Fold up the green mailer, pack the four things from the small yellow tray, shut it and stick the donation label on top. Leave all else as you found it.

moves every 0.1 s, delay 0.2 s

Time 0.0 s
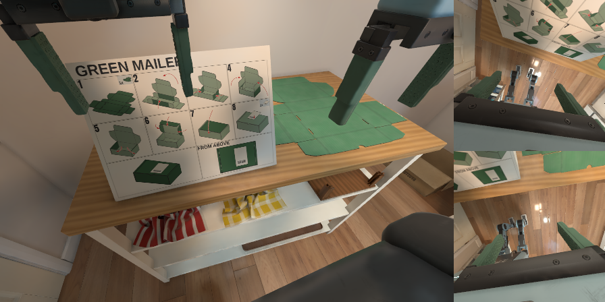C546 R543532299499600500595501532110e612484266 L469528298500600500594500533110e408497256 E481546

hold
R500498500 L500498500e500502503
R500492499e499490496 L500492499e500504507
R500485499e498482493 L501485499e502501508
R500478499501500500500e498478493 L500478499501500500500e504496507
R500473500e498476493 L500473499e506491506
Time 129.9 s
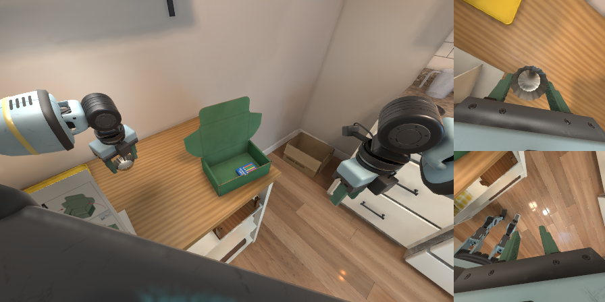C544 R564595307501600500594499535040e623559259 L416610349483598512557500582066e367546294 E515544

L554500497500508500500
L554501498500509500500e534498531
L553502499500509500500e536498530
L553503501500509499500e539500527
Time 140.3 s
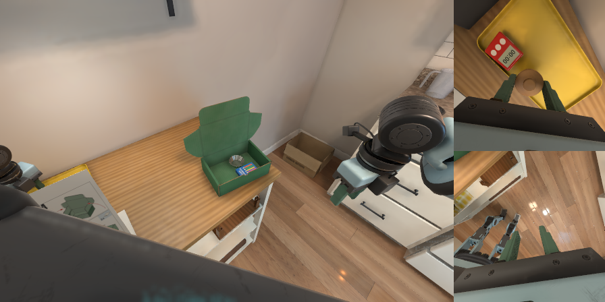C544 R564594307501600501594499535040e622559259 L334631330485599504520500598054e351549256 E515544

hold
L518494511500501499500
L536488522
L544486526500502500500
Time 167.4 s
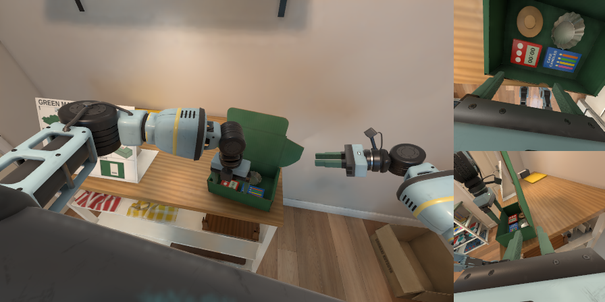C544 R568609356412532534539508592031e606589262 L499629338501600500593499464100e424556326 E515544

R475504519
R474504512501500500500
R486503506
hold
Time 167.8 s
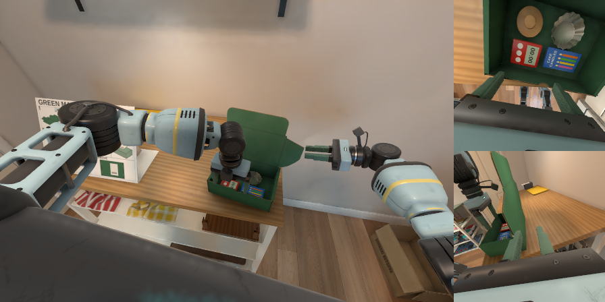C544 R561610366409524535536500593031e596588271 L499629338501600500593499464100e424556326 E515544

R501500501
hold
hold
hold
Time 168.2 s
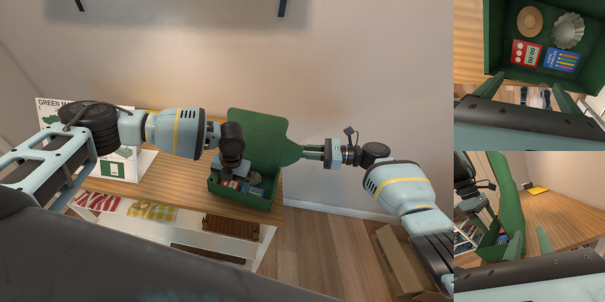C544 R559611367410524535536500593031e595588272 L499629338501600500593499464100e424556326 E515544

R501500501
R501500502
R501500502
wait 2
R497500492e511507487
R494500483500500500511e518514476
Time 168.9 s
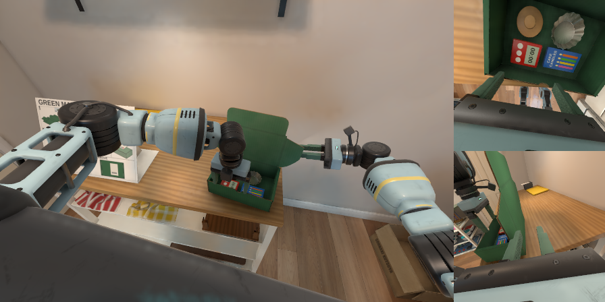C544 R559611367410524535536500593031e595587272 L499629338501600500593499464100e424556326 E515544

R492501480e517516475
R490499482500500500523e512513479
R488500485e508510483
R488499488500500501511e506507487
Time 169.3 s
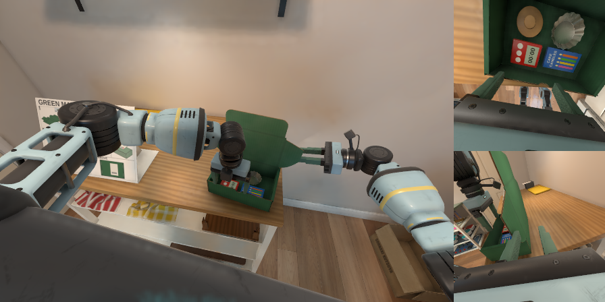C544 R556611360410525535536500593048e602593262 L499628338501600500593499464100e424556326 E515544

R487500492
R487500497
R485501503500499500500
R484500507
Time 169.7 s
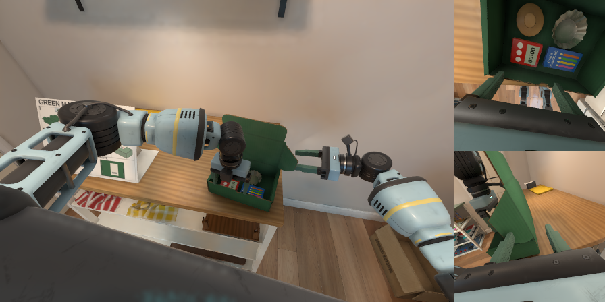C544 R551611355410524536537500593064e603596258 L499629338501600500593499464100e424556326 E515544

R482496510
R480492512500500500497
R480489514
R482487516500500501493
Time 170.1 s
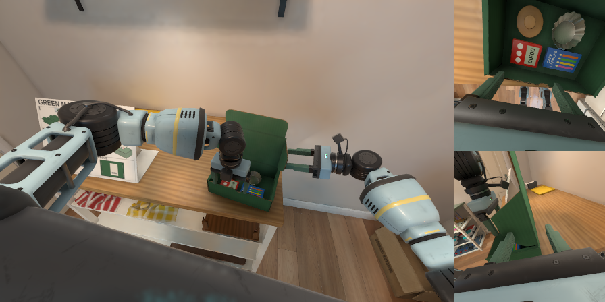C544 R543610358409525535536500593064e599596262 L499629338501600500593499464100e424556326 E515544

R489487515
R496489512499501500493
R499492507
R500496503500501500493
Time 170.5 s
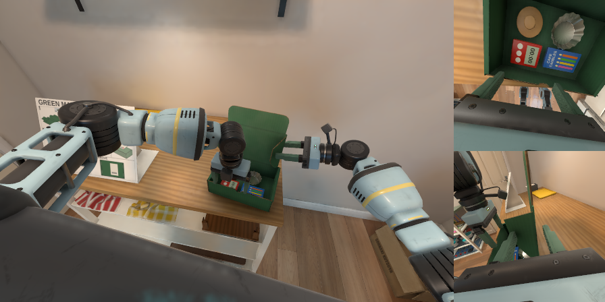C544 R537604364409524534535500594048e596593268 L499629338501600500593499464100e424556326 E515544

R499499499
R499500497500500500493
hold
R500501500500500500493
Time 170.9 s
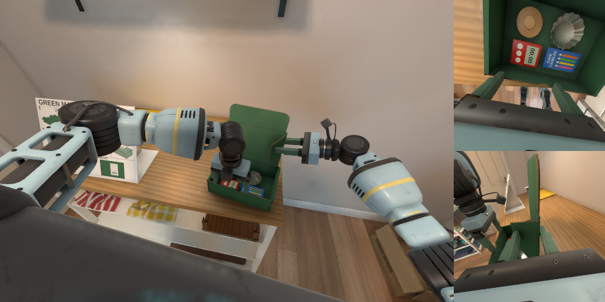C544 R537603364410524535536500593034e596593267 L499629339501600501593499464100e424556326 E515544

hold
R500501501500500500493
hold
R500501501500500500493
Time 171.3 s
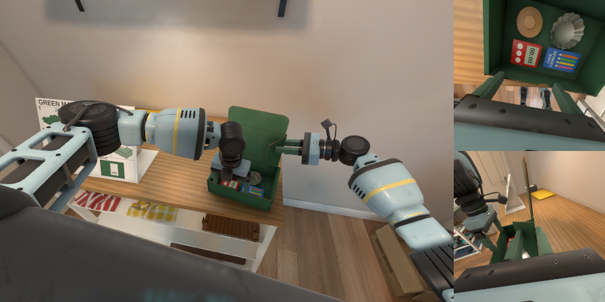C544 R537603364409524535536500593022e596593267 L499629339501600501593499464100e424556326 E515544

R500501501500500500490
R500501501500501500493
R500501501500501500494
hold
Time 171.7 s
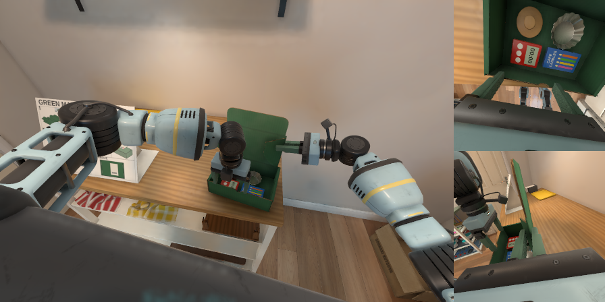C544 R537603364409524535536500593007e596593267 L499629339501600501593499464100e424556326 E515544

hold
L494490501498500498500
R501501502499501500490 L487474506497500493463
L478470517498500487500
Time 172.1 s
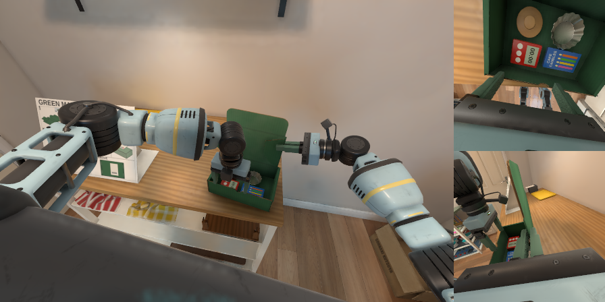C544 R536603363409524534535500594006e596593267 L499628338501600500593499464100e422556326 E515544

R500501500 L470479525498501484460
L467485529497501482460
L467487530497501482460e457502482
L469488533498501482460
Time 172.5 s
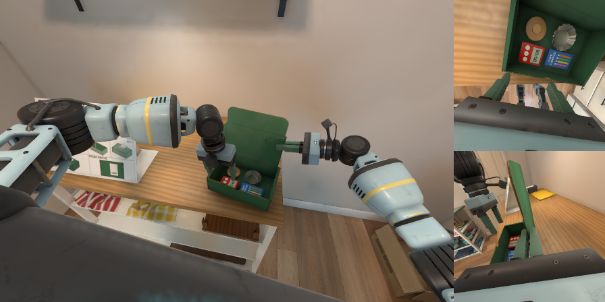C544 R537602363409524535536500593005e596593267 L488617347521598496591479463061e402555320 E515544

L473486537498501482460
L477486542498502482500
L483487545499502483500
L491489545499502486500
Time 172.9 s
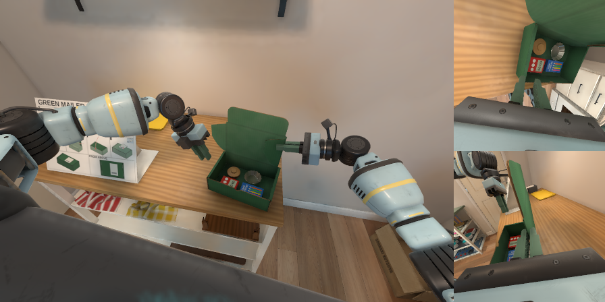C544 R537602363409524535536500593005e596593267 L475611362547588492581454463004e391557315 E515544

L497491544499502488500
L503495537499501491500
L507499526499500495500
L509500520499500497500
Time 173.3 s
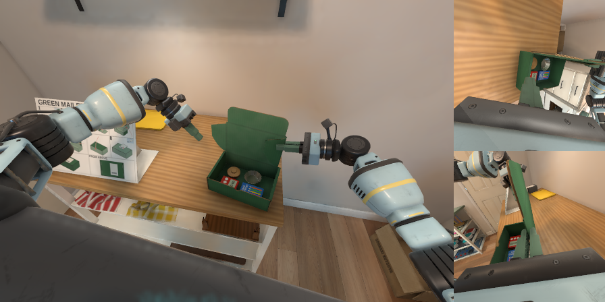C544 R537602363409524535536500593005e596593267 L471606382564576489568437462000e402560319 E515544

L509500519499501497500
L508501519499501497500
L517500512499500497500
L532500500
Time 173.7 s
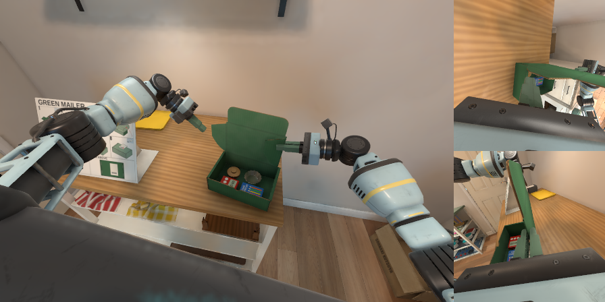C544 R537602363409524535536500593005e596593267 L475606391569571486563432463000e419560324 E515544

L529502489e492503498
L509502480500500500500e466504494
L495501474e455505490
L496502470e459505488
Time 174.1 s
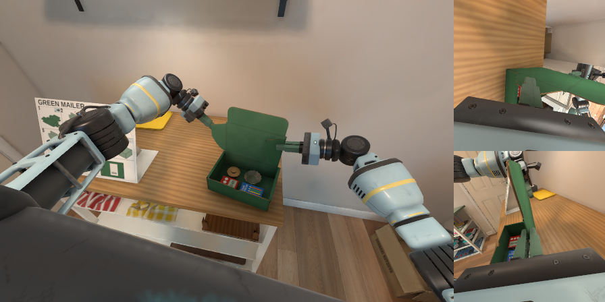C544 R537602363409524535536500593005e596593267 L485605389570570486562431463000e417561324 E515544

R499501501501502499500 L502503468e466504488
R498501499504503498500 L509504467e474503490
R497502495508503497500 L511506469
R496502492512503496500 L512508471
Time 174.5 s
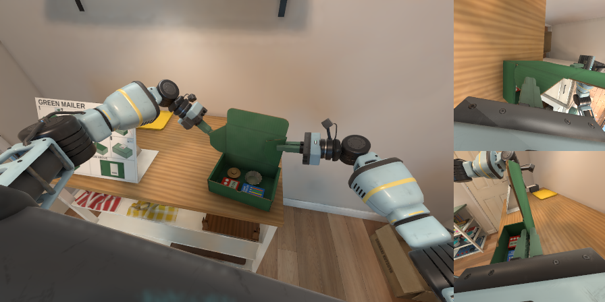C544 R536602363409524533534498594005e597593266 L485605377571570487562430463000e402563319 E515544

R495503489515502494500e510510481 L508509476
R494504487516502494500 L502510482
R494506487517502493500 L498511487
R494507487518502493500 L496513489
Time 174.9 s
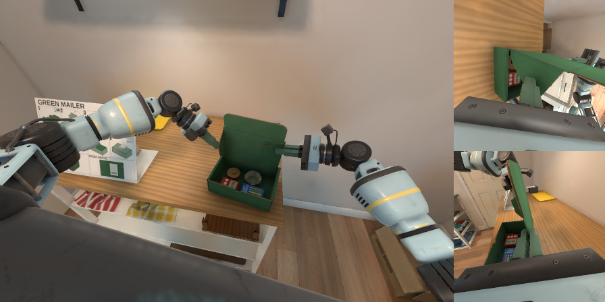C544 R535603358411524538533479592005e600597260 L489608366570570487562431463000e396564316 E515544

R494508487518502493500 L496513490
R495509487517502493500 L497514491
R495510488517501494500 L498514492
R495512488518501494500 L498515493
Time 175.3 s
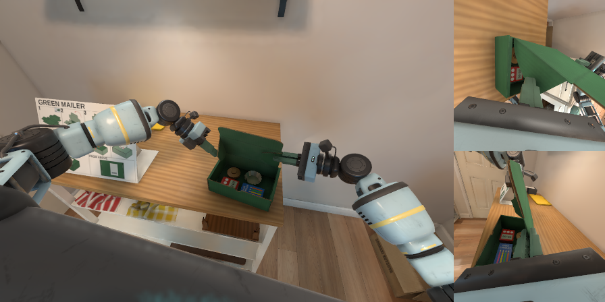C544 R532606352413522545531452582005e602603251 L487614361570570486562430463000e393567314 E515544

R495513488518501494500 L498516494
R496513489517501494500e496513482 L498516495
R497511492513500495500 L499512496
hold
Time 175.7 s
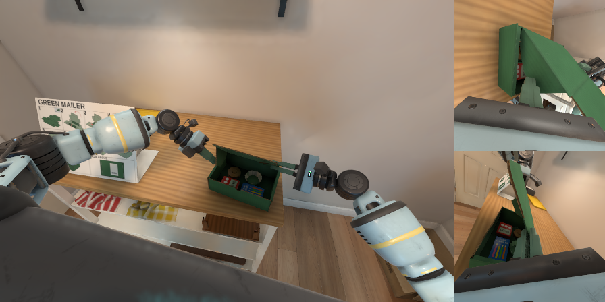C544 R530610346416518551525430566005e600609244 L486620358570570486562430463000e392570312 E515544

L501502500
hold
hold
L489486507502501502500
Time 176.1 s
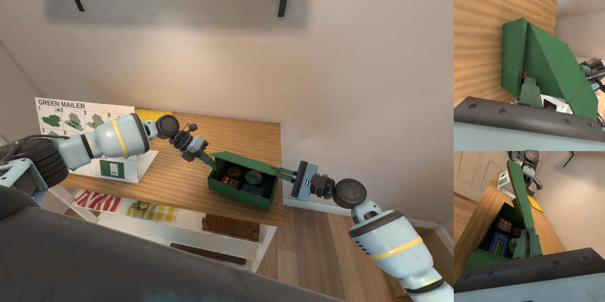C544 R529612345416517552523424561005e600610242 L486623357570570486562430463000e392570312 E515544

R500502500501500501500 L479470512505502504500e489479500
L482458508507501505500e485473498
R500502500502500500500 L490456498507500505500e486474497
R500503499 L496454493506499505500
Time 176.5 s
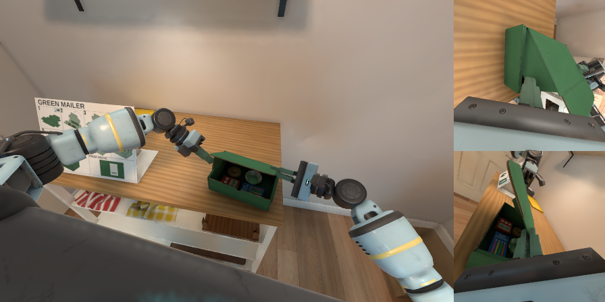C544 R529612345416516552523423560005e600610242 L480614360567573489564435458000e388563311 E515544

R500502499502500500500 L502456490506498506500
R500503499 L517468485506498506500
R500502500502501500500 L532482481505499505500
R500502499 L541495479503499505500e522491515
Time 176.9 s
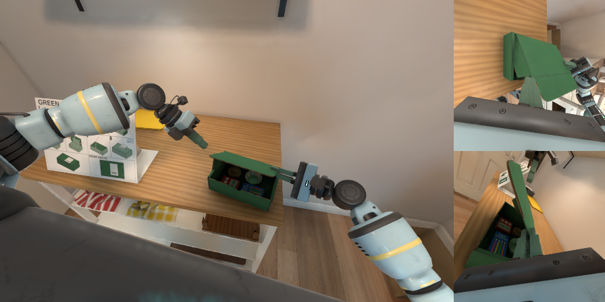C544 R529613344416516552522422558005e600610242 L480595357561579498570445454000e385553311 E515544

R500502499502500500500 L544502480503498504500e527493517
R500502499 L545503480503499503500e531495517
R500503499502500500500 L544504479502499504500
L544503480503498504500
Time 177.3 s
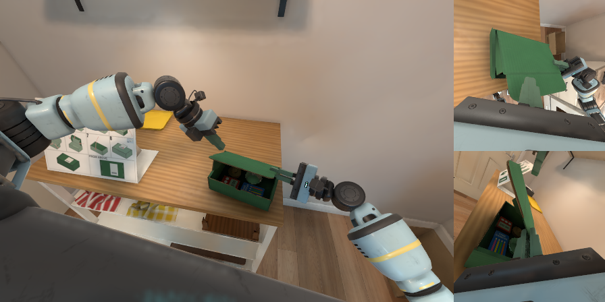C544 R529613344417515553521420556005e599611241 L497593347555583504574453452000e396550318 E515544

R500502499502500500500 L542506479503499503500
R500502499 L529514477502499502500
R500502499501500500500 L514523477503499501500
R500502500501500500500 L503528481505500499500e501511500
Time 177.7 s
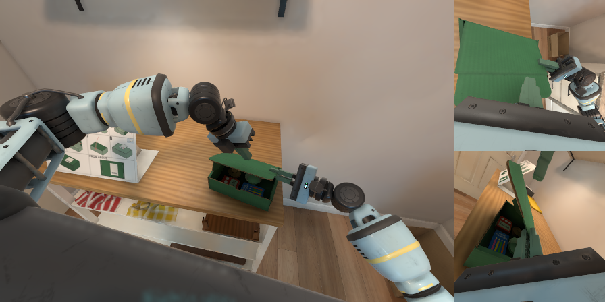C544 R529614344417515553520419554005e598612240 L516595338551586508577459452000e411550324 E515544

L498529487506500497500e494513498
L498530495506500497500
L501531503507500498500
L504527510507501498500
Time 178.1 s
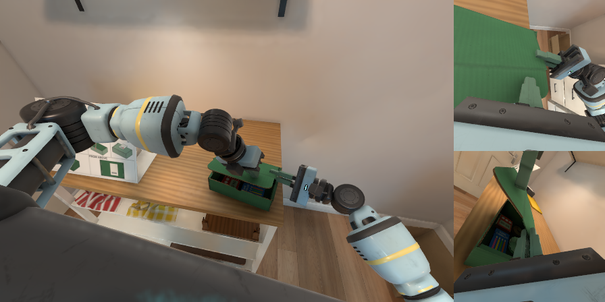C544 R529615343416515553518417552005e598612240 L518606331553583516577461450000e411556323 E515544

L505522514506501498500
R497497499499500503500 L505519515504500498500
R496498498501500502500 L504517514503500499500
R496503495505499500500 L502518508
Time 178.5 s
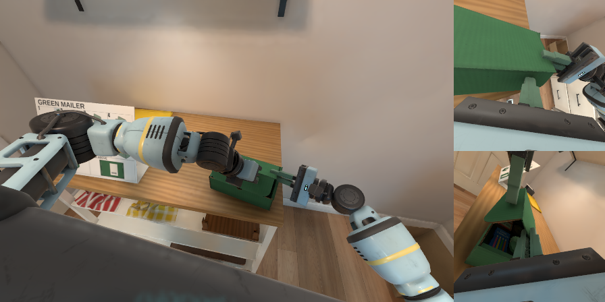C544 R530615344417515554518417552005e598612240 L519614334557578524575463445000e411562322 E515544

R495509492511498497500 L499518501
R495513490513498496500 L496517496499499501500
R495513491514499496500 L495513493499499501500
R497511494511499496500 L496508495499500501500
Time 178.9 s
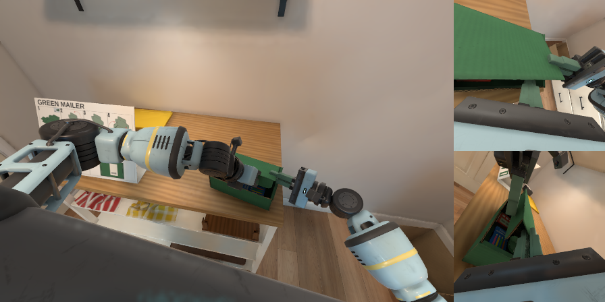C544 R529617342418512556516410541005e595615236 L520621335557578525574463444000e411566321 E515544

R497508496506498498500 L498504497
hold
R498504498501499500500
hold
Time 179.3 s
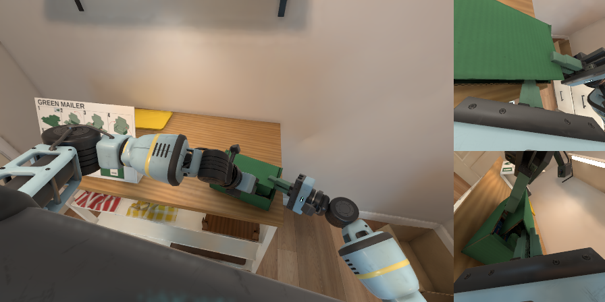C544 R528620341418508557512405529005e592618233 L518625333556579524575463445000e411568321 E515544

hold
L494488494498500501500e496489501
R499502498 L489478488496499503500e493481502
L487475494493499506500
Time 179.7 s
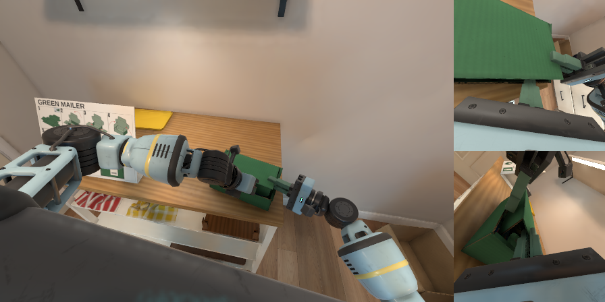C544 R528621341418507557511405529005e591618233 L518624332556580523575463445000e410566321 E515544

L489479502489500509500
R499501499499500501500 L491478510487500511500
L493479516487500510500
L499486528491500506500
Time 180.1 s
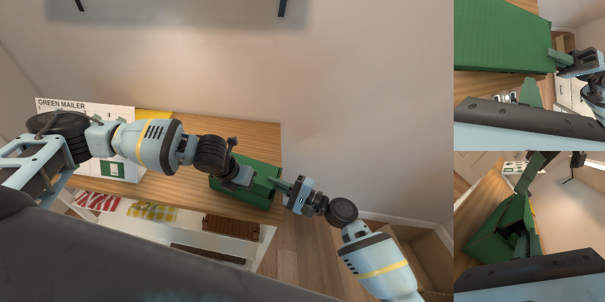C544 R528621341418508557511405529005e592618234 L513614331547587513579465450000e411556323 E515544

R500500499 L503496537496500503500
R500500500499500501500 L503510529
R500500500499500501521 L501519514
R500500500498500501500 L499515504
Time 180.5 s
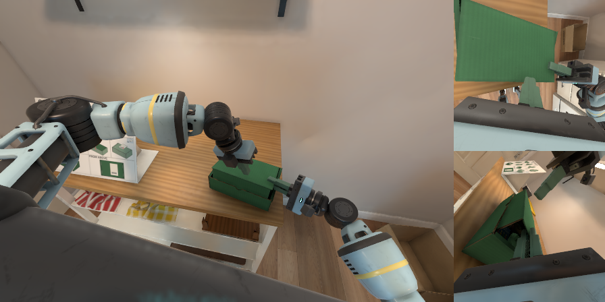C544 R528621340418508557511405530005e592618233 L513610343539592503582466454000e416554324 E515544

R501500498498500502500 L499505501
R509499493
R519498487e514496487
R530497479
